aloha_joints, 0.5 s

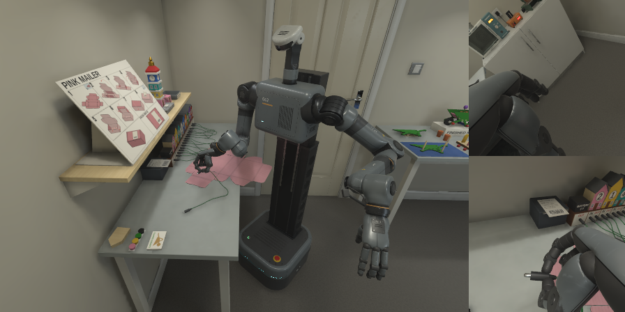R joints -3 11 -38 123 -39 -112 122, 446 -190 122, 47 5 -88, 0 -100 -6, 0, tips 16 33 107, 25 54 109, 6 45 64, -14 43 57. L joints -35 49 23 127 35 -65 37, 386 525 119, 0 0 -100, -88 -47 0, 96, tips 17 13 122, 29 -106 123, 6 -107 125, -18 -107 121. Torso joints 681. Base. Camera 983 551 743, -62 -60 -51, -69 72 0
[-0.619, 0.857, 0.394, 2.215, 0.604, -1.135, 0.640, 1.00, 0.017, 0.013, 0.122, 0.029, -0.106, 0.123, 0.006, -0.107, 0.125, -0.018, -0.107, 0.121, -0.046, 0.186, -0.656, 2.151, -0.675, -1.959, 2.123, 0.00, 0.016, 0.033, 0.107, 0.025, 0.054, 0.109, 0.006, 0.045, 0.064, -0.014, 0.043, 0.057, 0.681, 0.000, 0.000, 0.000]

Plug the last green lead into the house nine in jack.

[-0.619, 0.856, 0.393, 2.216, 0.603, -1.134, 0.640, 1.00, 0.017, 0.013, 0.122, 0.029, -0.106, 0.123, 0.006, -0.107, 0.125, -0.018, -0.107, 0.121, -0.090, 0.214, -0.658, 2.266, -0.700, -2.020, 2.079, 0.00, 0.019, 0.040, 0.105, 0.025, 0.048, 0.106, 0.006, 0.045, 0.064, -0.014, 0.043, 0.056, 0.682, 0.000, 0.000, 0.000]
